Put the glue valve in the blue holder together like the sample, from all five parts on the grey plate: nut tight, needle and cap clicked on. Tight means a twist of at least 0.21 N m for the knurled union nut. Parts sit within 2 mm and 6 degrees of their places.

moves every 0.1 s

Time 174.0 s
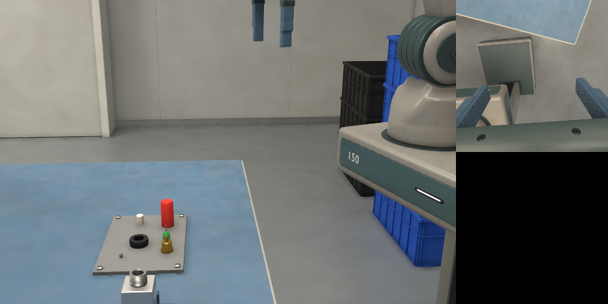C518 R521532507501600500464500593110e596436479

R500500500500500500460
R496503496500500500460
R490507490500500500460
R481512483500500500460
R474517477500500500460
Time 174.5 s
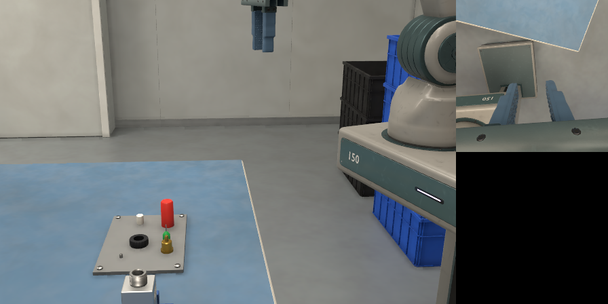C518 R516536501501600500464500593026e592436478

R470520472500500500489
R469521470
R468521469
R467522469
R467522469
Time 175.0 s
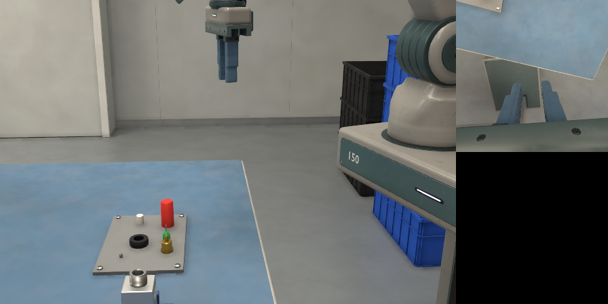C518 R498548485501600500464500593024e571438473

R467522469
R467521470
R467521469500500501500
R468522469
R468522469
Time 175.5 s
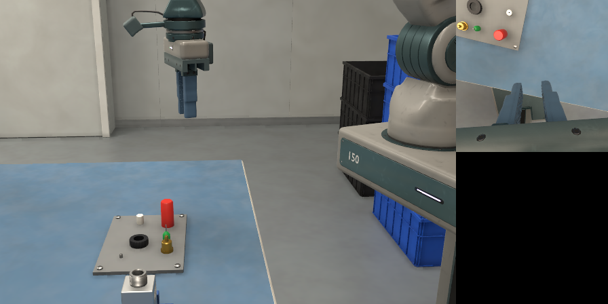C518 R480560467501600500464500593024e551445465

R467522470
R467523470
R470527472
R475534476
R482538483
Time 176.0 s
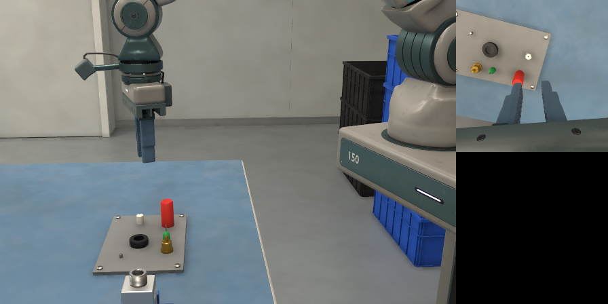C518 R464576452501600500463500593024e533458456

R489539490
R494533496
R498524499
R500513500
R501505501
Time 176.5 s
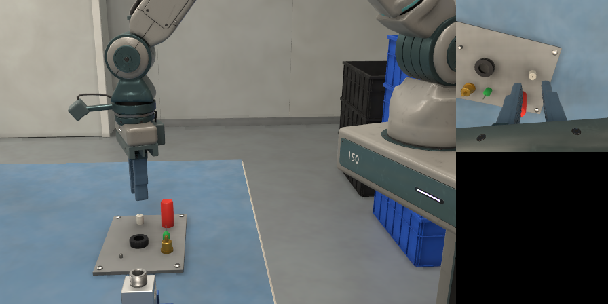C518 R462590450500600500463500593024e524467453

hold
hold
R500500500
R500506500
R499514500
R499518500
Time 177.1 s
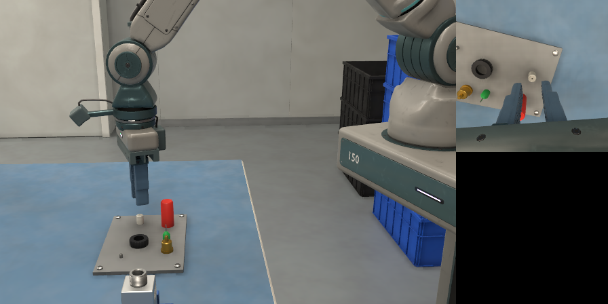C518 R462593451500600500463500593024e522469453

R499519500
R500515500
R500511500
hold
R500501500
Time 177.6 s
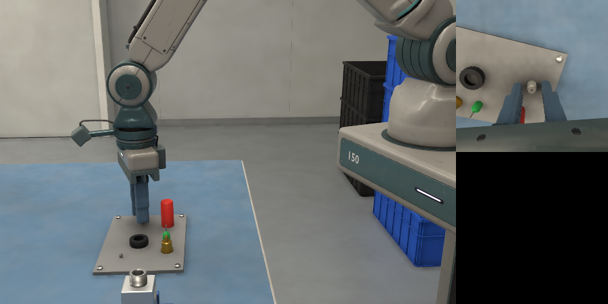C518 R462600451500600500463500593024e519473452

R500500500500500500476
R500500500
hold
hold
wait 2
R500490500
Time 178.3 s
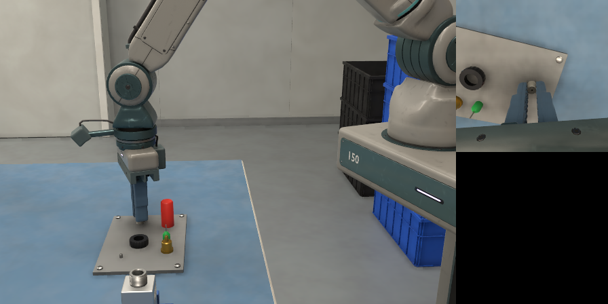C518 R462600451500600500463500593011e519473452

R500479499
R501468496
R502463491
R503465479
R505473466
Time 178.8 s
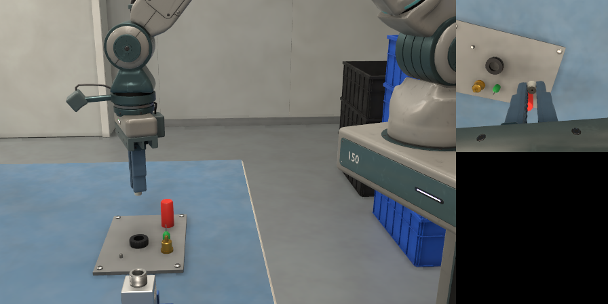C518 R463583446500600500464500593011e527464451

R507484456
R507491452499500500500
R508494452
R508495452e509503476
R508495452e509504475
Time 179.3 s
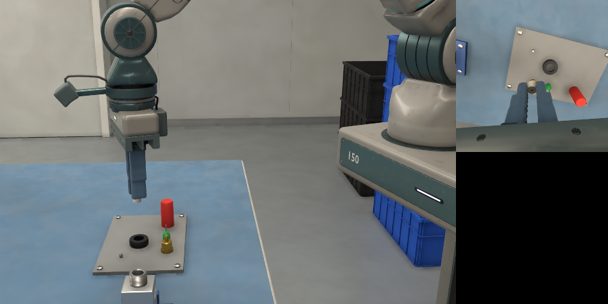C518 R467578420500600500464500593011e533464440

R508494451
R507494452499500500500
R508495452
R508495452
R508495453
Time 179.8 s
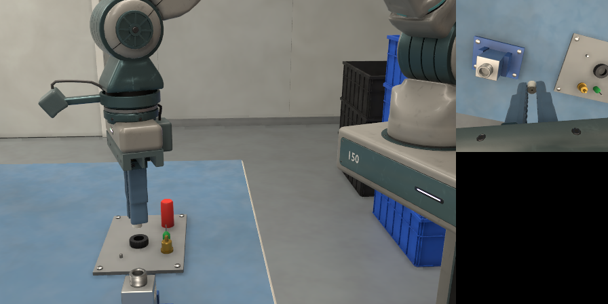C518 R471574394500600499464501593011e537467428

R507499457
R506503463
R503509477499500501500
R501512491
R500509498499500500500
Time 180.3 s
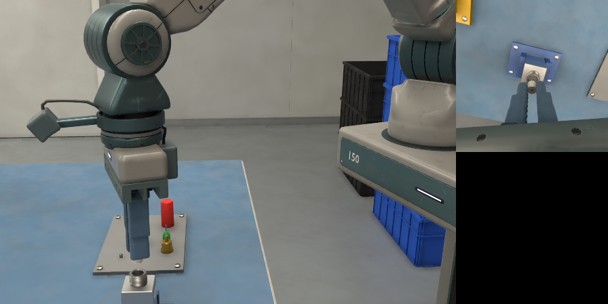C518 R474577378499600499464501593011e538473420

hold
hold
hold
R500501502501500500500
R499503503502500500500
R499506502
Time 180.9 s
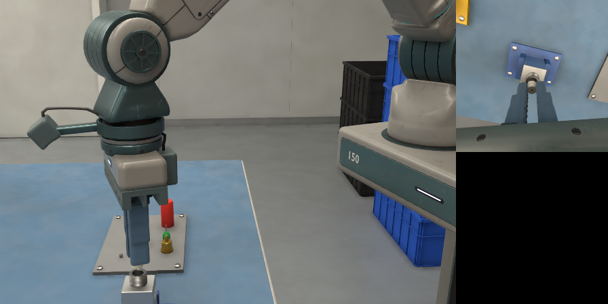C518 R474579378500600500464500593011e537474420

R500508500
R501508500
R500506500
R500504500
hold
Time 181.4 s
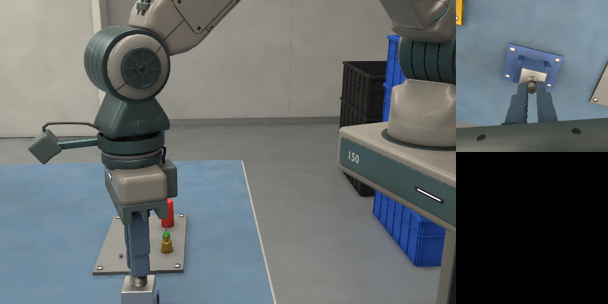C518 R474582378500600500464500593011e537476419

hold
R500500500500500500515
R500500500500500499513
hold
R500500500500500500500
hold
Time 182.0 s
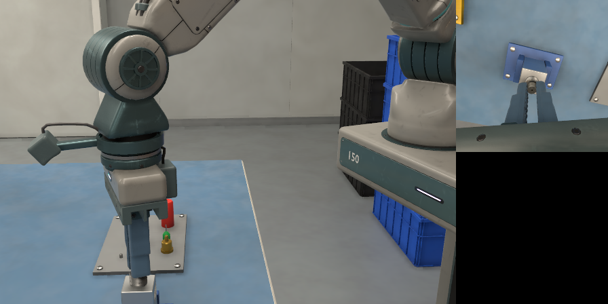C518 R474582378500600500464500593011e536476419

hold
hold
hold
R500491502500499500500
R500483507500498500505
R501484520500494500500
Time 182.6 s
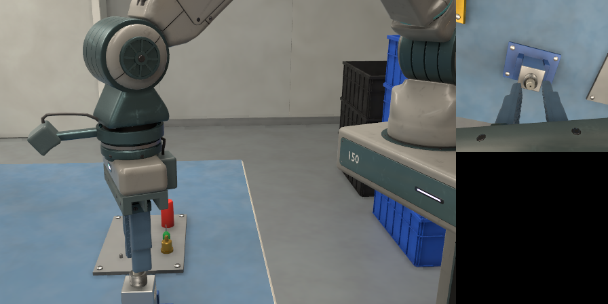C518 R474579379500600500462500593029e537474420

R502491534500489500500
R502499542500486500500
R503506546500485500500
R503509547500485500500
R502510547501485500500
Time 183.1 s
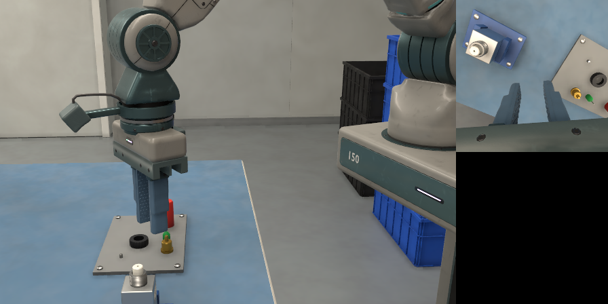C518 R475579402500600500440500580029e536465433

R503509547501485499500
R503510546500485499500
R502512541500486500500
R502515533500489500500
R501516518500494500500
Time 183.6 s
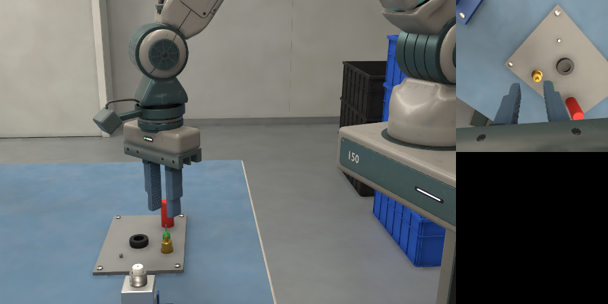C518 R476586425501600500421501562029e532462446

R500514507500498500500e494507498
R501509502
R501503500
hold
hold
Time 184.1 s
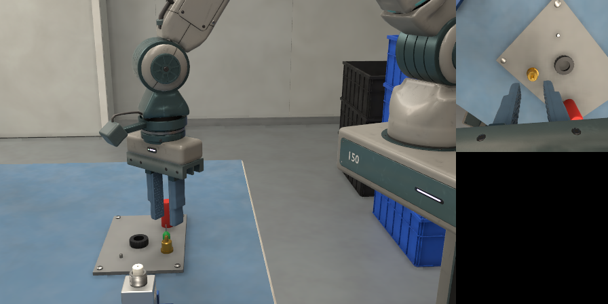C518 R476590427501600500420501560029e531464445

R499507500
R499515500
R499520500
R500520500
R500516500
